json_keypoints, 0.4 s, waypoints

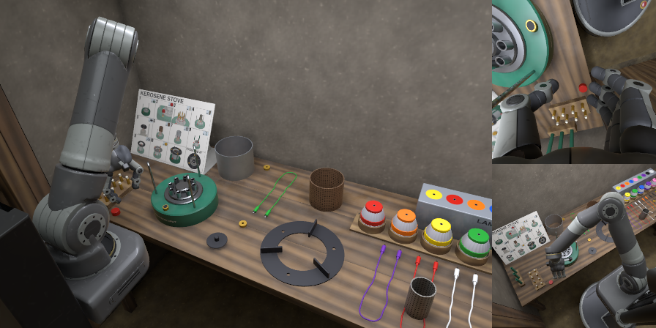R 412 279 948, -1 -1 -100, -92 39 1, 56, tips 0 -41 176, 30 39 178, 0 39 178, -30 39 178. Base. Camera -260 -648 1764, 69 43 -58, 47 -88 -8
{"arm": {"points": [412.9, 279.6, 1068.2, 446.7, 263.9, 948.0, 376.9, 293.4, 948.4], "thumb": [0.0, -40.6, 175.6], "index": [30.3, 38.6, 177.6], "middle": [0.0, 38.5, 177.6], "ring": [-30.3, 38.5, 177.6]}, "base": [0.0, 0.0, 0.000]}

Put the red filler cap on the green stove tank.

{"arm": {"points": [408.2, 349.3, 1010.2, 445.2, 341.2, 890.1, 370.4, 357.4, 890.3], "thumb": [0.0, -40.9, 175.7], "index": [30.3, 38.9, 177.7], "middle": [0.0, 38.9, 177.7], "ring": [-30.3, 38.9, 177.7]}}
